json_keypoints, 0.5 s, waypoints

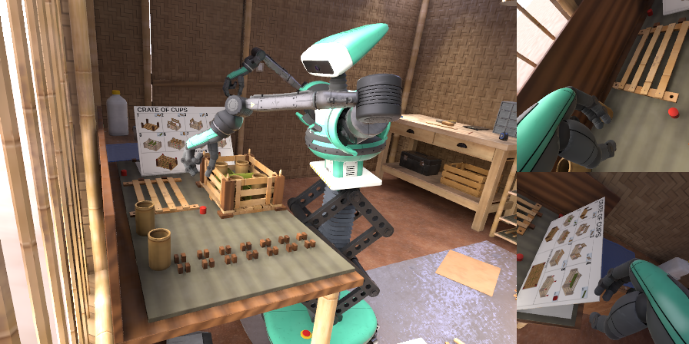R 388 -423 334, 0 0 -100, 100 1 0, 24, tips 15 27 124, 24 67 125, 6 66 126, -10 40 66, -21 39 60. L 521 280 198, 0 -1 -100, -94 35 -1, 24, tips 15 -27 124, 23 -66 125, 6 -66 126, -10 -40 66, -21 -39 59. Base. Camera 507 1180 512, -15 -93 -32, -99 14 8
{"right": {"points": [388.0, -423.5, 453.9, 366.0, -423.5, 333.9, 410.1, -423.2, 333.9], "thumb": [14.8, 27.4, 124.5], "index": [23.7, 66.5, 125.5], "middle": [6.0, 66.3, 125.5], "ring": [-9.9, 39.8, 66.4], "little": [-21.5, 38.9, 59.8]}, "left": {"points": [520.6, 280.6, 318.5, 500.4, 287.3, 198.3, 541.6, 272.2, 198.6], "thumb": [14.8, -27.4, 124.2], "index": [23.4, -66.2, 124.9], "middle": [6.3, -66.4, 125.6], "ring": [-10.1, -39.8, 66.1], "little": [-21.1, -38.8, 59.4]}, "base": [0.0, 0.0, 0.000]}

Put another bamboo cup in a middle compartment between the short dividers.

{"right": {"points": [388.4, -422.8, 453.8, 366.4, -423.3, 333.8, 410.3, -422.9, 333.8], "thumb": [14.8, 27.5, 124.5], "index": [23.3, 65.6, 125.3], "middle": [6.1, 66.3, 125.7], "ring": [-10.1, 39.9, 66.0], "little": [-20.7, 38.6, 59.9]}, "left": {"points": [594.2, 405.8, 290.5, 574.3, 401.1, 170.1, 617.4, 412.8, 170.8], "thumb": [14.6, -27.5, 124.3], "index": [23.2, -67.0, 124.7], "middle": [6.3, -66.3, 125.6], "ring": [-10.2, -39.9, 66.5], "little": [-20.7, -38.8, 59.5]}, "base": [0.0, 0.4, 0.000]}
